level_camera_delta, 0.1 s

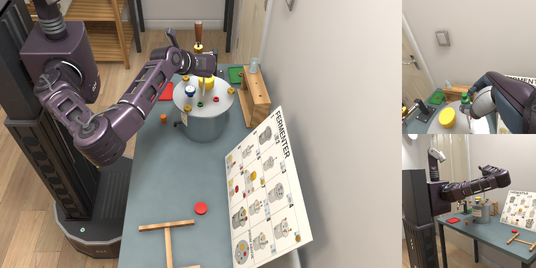R 14 624 807, 0 71 71, 100 0 0, 7, tips 13 25 104, 13 52 105, 5 38 53, -9 35 47, -18 35 43. Base. Camera 1722, 1 76 65, 100 -1 0

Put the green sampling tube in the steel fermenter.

R492514497500499500493t501512496i502489496m500500500r500500500l500500500 B500500500
